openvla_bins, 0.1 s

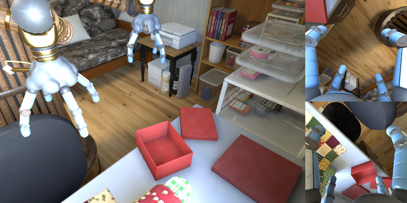R -264 33 627, -2 80 61, 70 -42 58, 195, tips 0 -110 179, 109 0 179, 0 109 179, -109 0 179. L -30 -230 986, -2 80 61, -70 42 -58, 133, tips 0 96 179, 104 0 179, 0 -57 185, -104 0 179. Camera 704, 2 -80 -61

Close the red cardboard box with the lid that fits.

128 128 128 128 128 128 255 128 128 128 128 128 128 128 128 128 128 128 128 128 128 128 128 128 128 144 128 126 128 128 128 128 128 132 128 128 128 128
